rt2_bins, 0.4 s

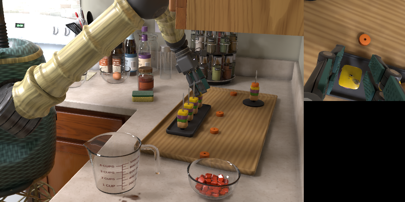R 765 -103 1020, 37 -34 -86, -67 -74 0, 43. Base. Camera 76 -1314 1490, 34 87 -36, 93 -37 0

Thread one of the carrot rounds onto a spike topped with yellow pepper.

0 128 128 146 128 128 128 170 128 128 128
